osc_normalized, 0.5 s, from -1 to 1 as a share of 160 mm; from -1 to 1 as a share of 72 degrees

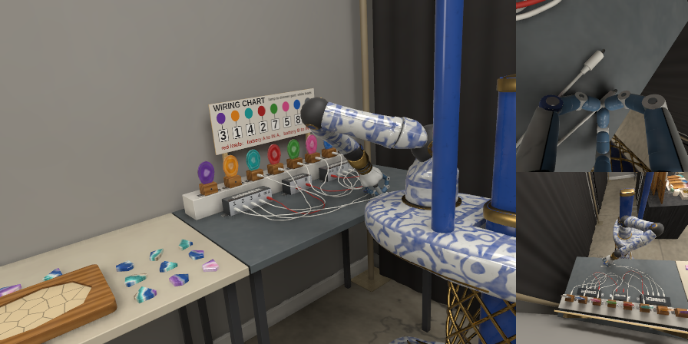R 374 -192 825, -9 -55 -83, -93 -25 27, 8, tips 0 -11 132, 12 6 132, -8 6 132. Base. Camera -491 943 1347, 81 -52 -26, -56 -82 -11

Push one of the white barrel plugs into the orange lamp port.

[0.008, 0.006, 0.106, -0.001, -0.003, -0.002, 1.00, 0.000, 0.000, 0.000, 0.000, 0.000, 0.000, 0.000, 0.000, 0.000, 0.000, 0.000, 0.000]
